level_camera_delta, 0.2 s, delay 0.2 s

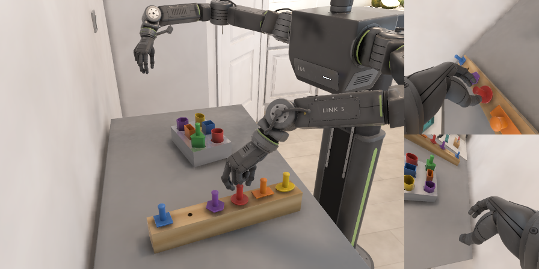R -222 371 1244, 0 100 0, -30 0 -95, 48, tips 13 9 105, 20 70 106, 5 70 105, -8 34 55, -18 33 50. L 74 491 651, 0 100 0, 97 0 23, 29, tips 12 -19 105, 20 -60 105, 5 -60 105, -8 -34 55, -18 -32 50. Base. Camera 610, -2 47 88, 100 4 0

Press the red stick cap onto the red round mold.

R500500500500500500501t500499500i500500500m500500500r500500500l500500500 L500535500500500500486t501489498i500506499m500506499r500500500l501499499 B500500500
